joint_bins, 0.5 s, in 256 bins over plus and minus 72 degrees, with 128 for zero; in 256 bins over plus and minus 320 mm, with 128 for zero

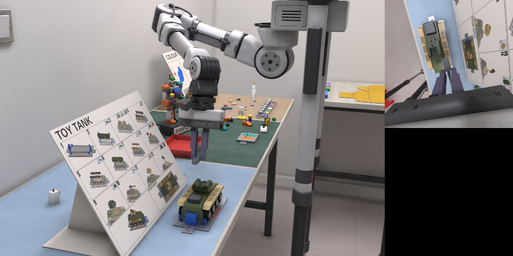R joints 2 108 -96 139 -91 64 45, 366 337 124, -1 21 -98, 100 5 0, 13. Torso joints 657. Base. Camera 5 1373 520, 33 -90 -28, -94 -34 1

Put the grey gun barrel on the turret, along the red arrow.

114 125 122 123 122 128 138 20 128 128 128 128
